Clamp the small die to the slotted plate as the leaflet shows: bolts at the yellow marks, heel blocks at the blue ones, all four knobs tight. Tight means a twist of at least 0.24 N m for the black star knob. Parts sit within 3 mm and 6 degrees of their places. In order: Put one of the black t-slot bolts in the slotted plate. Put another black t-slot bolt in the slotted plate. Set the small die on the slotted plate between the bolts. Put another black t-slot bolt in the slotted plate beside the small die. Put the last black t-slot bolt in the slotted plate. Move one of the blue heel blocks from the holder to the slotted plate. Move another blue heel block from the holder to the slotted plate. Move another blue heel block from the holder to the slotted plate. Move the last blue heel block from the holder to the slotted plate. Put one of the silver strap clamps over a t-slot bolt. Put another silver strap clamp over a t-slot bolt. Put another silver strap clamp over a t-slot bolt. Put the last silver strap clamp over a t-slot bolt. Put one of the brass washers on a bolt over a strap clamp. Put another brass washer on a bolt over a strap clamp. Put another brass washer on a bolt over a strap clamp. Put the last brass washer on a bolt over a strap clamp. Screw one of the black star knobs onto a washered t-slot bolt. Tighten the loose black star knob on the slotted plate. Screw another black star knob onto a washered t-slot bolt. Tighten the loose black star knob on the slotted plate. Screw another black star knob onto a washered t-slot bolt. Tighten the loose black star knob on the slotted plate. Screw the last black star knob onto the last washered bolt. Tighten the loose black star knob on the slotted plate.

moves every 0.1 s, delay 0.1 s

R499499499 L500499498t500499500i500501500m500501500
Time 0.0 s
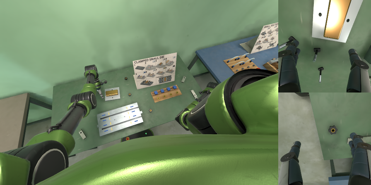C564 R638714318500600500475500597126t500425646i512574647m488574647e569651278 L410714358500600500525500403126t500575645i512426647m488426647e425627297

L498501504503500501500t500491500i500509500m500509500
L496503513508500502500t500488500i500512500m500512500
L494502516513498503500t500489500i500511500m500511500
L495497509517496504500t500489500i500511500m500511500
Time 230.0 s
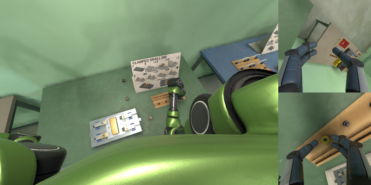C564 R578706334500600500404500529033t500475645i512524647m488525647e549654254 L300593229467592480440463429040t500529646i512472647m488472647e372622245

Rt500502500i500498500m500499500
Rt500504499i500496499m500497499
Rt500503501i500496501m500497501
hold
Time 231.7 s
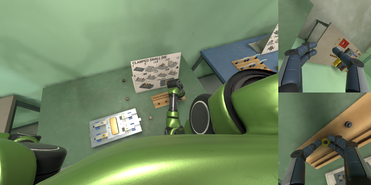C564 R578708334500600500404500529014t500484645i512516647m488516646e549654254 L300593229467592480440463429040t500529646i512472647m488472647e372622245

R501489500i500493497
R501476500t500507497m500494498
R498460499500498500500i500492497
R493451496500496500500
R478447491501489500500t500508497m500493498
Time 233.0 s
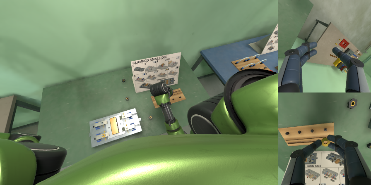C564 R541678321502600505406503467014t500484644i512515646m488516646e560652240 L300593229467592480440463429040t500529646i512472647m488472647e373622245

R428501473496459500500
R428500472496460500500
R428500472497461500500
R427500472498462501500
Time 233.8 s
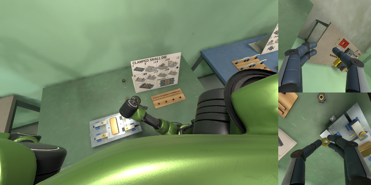C564 R490678303501600501470502405014t500484644i512515646m488516646e559654257 L300593229467592480440463429040t500529646i512472647m488472647e373622245

R428500473499475501500
R427500472499478501500
R427500472499480501500
R427501472499482501500
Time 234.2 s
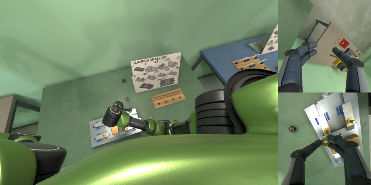C564 R464678293501600501501501400014t500484644i512515646m488516646e543654262 L300593229467592480440463429040t500529646i512472647m488472647e373622245

R428502472500484502500
R431507474500486502500
R437512476500488501500
R453517481499491501500
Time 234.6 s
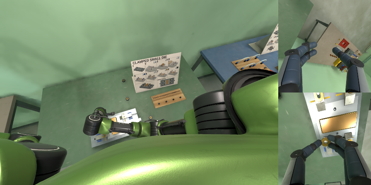C564 R439679284501600501521501402014t500484644i512515646m488516646e524651262 L300593229467592480440463429040t500529646i512472647m488472647e373622245

R470519487499494501500
R487515494
Rt500508497m500492497
hold
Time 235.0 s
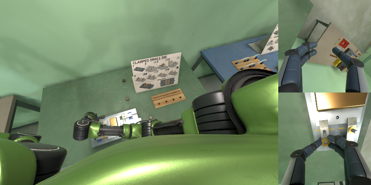C564 R426685279501600500529500404014t500484644i512515646m488516646e515648261 L301593229467592480440463429040t500529646i512472647m488472647e373622245

R501500499500500501500
hold
R501500499
R504500500499500500500
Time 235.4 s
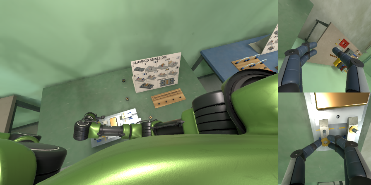C564 R425685279500600500529500404014t500484644i512515646m488516646e515648261 L301593229467592480440463429040t500529646i512472647m488472647e373622245

R508501502
R510501503498500499500
R510502503498500499500
R508502503498500499500
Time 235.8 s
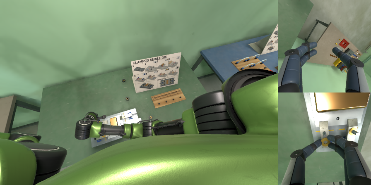C564 R427686280500600499529499404014t500484644i512515646m488516646e517649261 L301593229467592480440463429040t500529646i512472647m488472647e373622245

R507504502498500499500
R504504501
R503505500
R501506499
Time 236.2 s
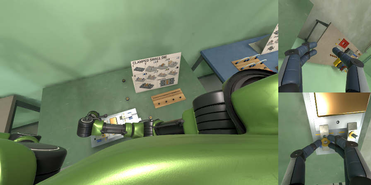C564 R429687281502600496529496404014t500484644i512515646m488516646e518649262 L301593229467592480440463429040t500529646i512472647m488472647e373622245

R501507499
R501508499
R502508499
R502509500
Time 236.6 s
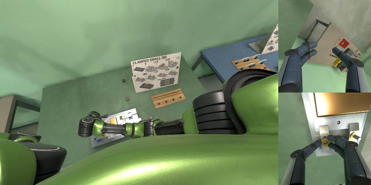C564 R429689281502600496529496404014t500484644i512515646m488516646e519649262 L301593229467592480440463429040t500529646i512472647m488472647e373622245

R501508500
R501506500
R501502499
hold
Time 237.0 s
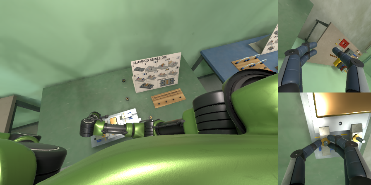C564 R429693281502600496529496404014t500484644i512515646m488516646e519649262 L301593229467592480440463429040t500529646i512472647m488472647e373622245

hold
Rt500504499i500496499m500496499
Rt500501500i500500501m500500501
Rt500499500i500502500m500502500
Rt500498500i500503500m500503500
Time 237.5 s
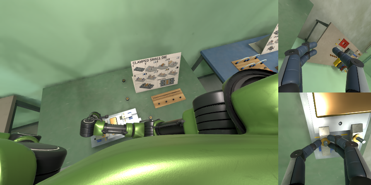C564 R429693281502600496529496404015t500483645i512515646m488516646e519649262 L301593229467592480440463429040t500529646i512472647m488472647e373622245

Rt500496499i500504499m500504499
Rt500493500i500508500m500507500
hold
hold
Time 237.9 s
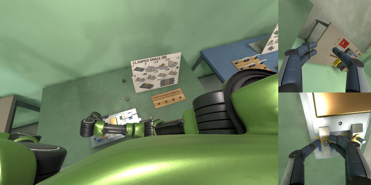C564 R429693281502600496529496404023t500480644i512519646m488520646e519649262 L301593229467592480440463429040t500529646i512472647m488472647e373622245

Ri500502500
hold
Rt500499500
hold
L506501503t500502500i500497500m500498500
L512505511500498500500
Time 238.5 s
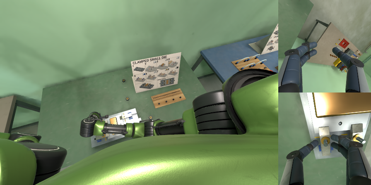C564 R429693281502600496529496404032t500475645i512524646m488524646e519649262 L301593229467592480440463429040t500529646i512472647m488472647e373622245

R501493499 L523512524501496499500i500498500m500498500
R501482500 L534519537501494499500
R504471501 L543524547501492498500
R508463504500501500500 L547527552501491498500
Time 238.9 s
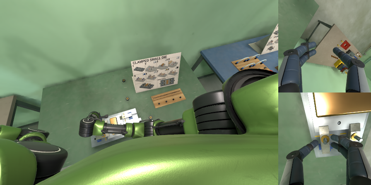C564 R429689281502600496529496404032t500475645i512524646m488524646e519649262 L309598238469593479443464426044t500531646i512470647m488470647e378626250

R521465512500503500500 L549528553501490500500
R538472523501507500500 L551529553498491503500
R554485532501510500500 L552530553496492507500
R563494537501512500500 L553531554494493510500
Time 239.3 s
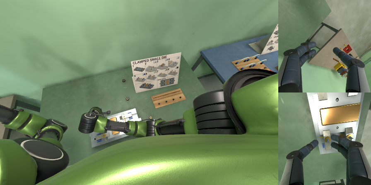C564 R438678286501600497524497403032t500475645i512524646m488524646e522650263 L326609257470592475453463420044t500531646i512470647m488470647e391634260

R565502540500513500500 L554532553493495513500
R566506540501514500500 L553533552492497515500
R565509540501515499500 L553534551491500518500
R565510540502516499500 L552534550492504520500
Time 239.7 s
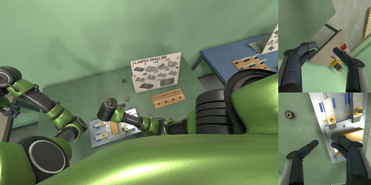C564 R460679300500600497509497400032t500475645i512524646m488524646e537654263 L343620276456583466465449422044t500531646i512470647m488470647e411643264

R565510540502517499500 L553535549494508522500
R565510540502518500500 L554536548498512523500
R565510540502519500500 L554536546507516523500
R565511540501521499500 L553536543520521521500
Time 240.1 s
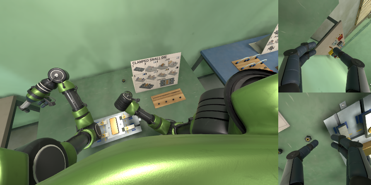C564 R482682315499600498487498401032t500475645i512524646m488524646e551655260 L361632293432565466473435429044t500531646i512470647m488470647e431650258

R565511540501522499500 L546531536535521516500
R565512540502523499500 L536525527549518507500
R562515539502523499500 L524518518558511496500
R559520537502522499500 L516512511562503486500
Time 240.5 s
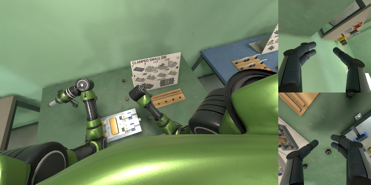C564 R505686329499600499462498408032t500475645i512524646m488524646e556654254 L376642307418556511464465413044t500531646i512470647m488470647e441654242

R548523531501519499500 L511508507561497479500
R533525522501513499500 L509506505560494474500
R518520512501507499500 L508505504557490470500
R508512505 L508505503552486465500
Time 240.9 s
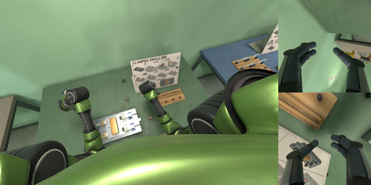C564 R521694339499600499443499418032t500475645i512524646m488524646e554654252 L380646311431551551468541415044t500531646i512470647m488470647e444655228

L507504504547483460500
L507504504543481455500
L507504505539480452500
L508504506537480450500
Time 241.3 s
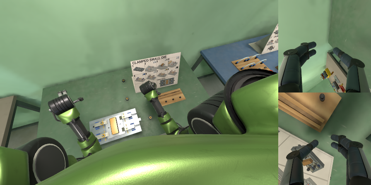C564 R522696340500600500442500418032t500475645i512524646m488524646e554654252 L383647313442548566517586452044t500531646i512470647m488470647e447654224

L509505508533480448500
L511507509528479446500
L516509515518480443500
L524515523506482441500
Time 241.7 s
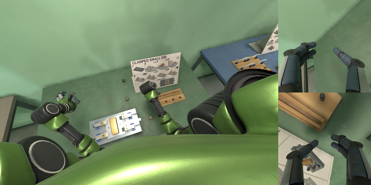C564 R522696340500600500442500418032t500475645i512524646m488524646e554654252 L386650316457554572575566496044t500531646i512470647m488470647e450654226

L533520533493486446500
L542526542481490456500
L550529548474494469500
L554530550470496481500
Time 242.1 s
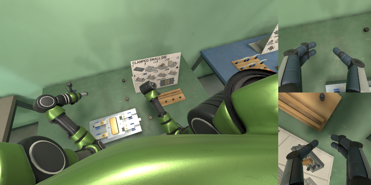C564 R522696340500600500442500418032t500475645i512524646m488524646e555654252 L399658328486579559599511510044t500531646i512470647m488470647e441655235

L556529551469498490500
L557529551469499496500
L557529552470499499500
L558528552471500502500
